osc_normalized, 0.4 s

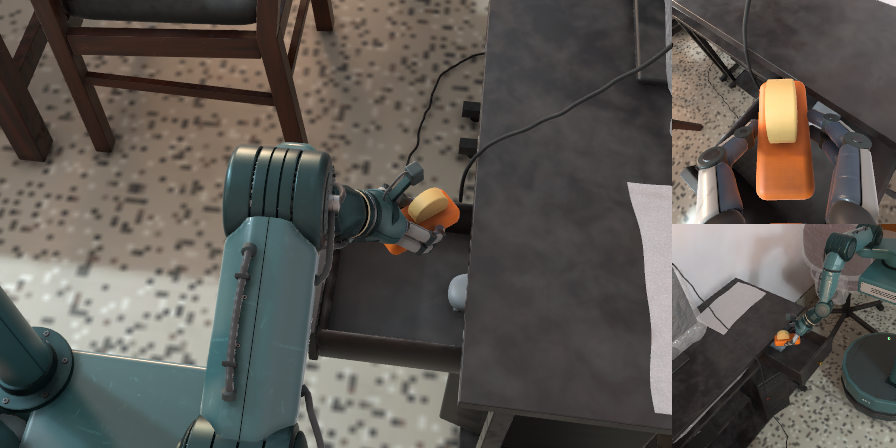R 311 496 145, 55 46 -70, 64 -77 0, 44, tips 0 -29 122, 10 29 122, -10 28 123. Camera 314 -127 1138, -10 51 -85, 99 14 -3

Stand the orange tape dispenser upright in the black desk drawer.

[0.004, 0.000, -0.417, 0.000, 0.000, 0.000, 0.45, 0.000, 0.000, 0.000, 0.000, 0.000, 0.000, 0.000, 0.000, 0.000]
